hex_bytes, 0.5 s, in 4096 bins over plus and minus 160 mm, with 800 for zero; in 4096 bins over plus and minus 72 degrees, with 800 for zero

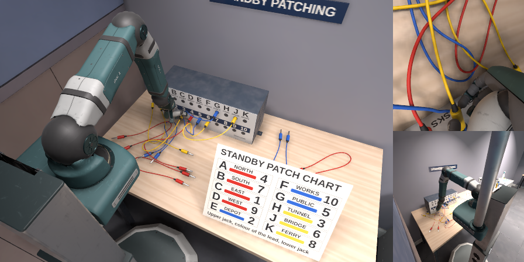R -106 910 873, 71 64 30, -70 62 35, 11, tips 17 29 106, 17 66 108, 6 44 75. Base. Camera 963, -3 76 65, 100 5 0

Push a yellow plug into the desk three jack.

80580080A804803803F5180083C7FD8017BC7FF800800800800800800
